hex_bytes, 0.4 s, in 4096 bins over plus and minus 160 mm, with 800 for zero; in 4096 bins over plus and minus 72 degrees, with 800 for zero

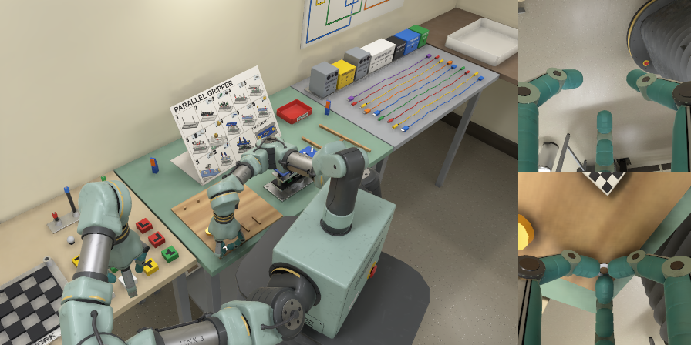R -76 1122 869, 0 100 0, 66 0 -75, 10, tips 0 -14 133, 10 6 133, -11 6 133. L -263 832 561, 0 100 0, 55 0 84, 50, tips 0 33 147, 29 -16 147, -29 -17 146. Base. Camera 1130, 2 67 74, 100 -3 0

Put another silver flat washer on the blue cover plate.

83F7F55F4800800800FFF80081C7F27DE7F47E78277E67E5800800800800800800A4F800800800800800800800800800800800800
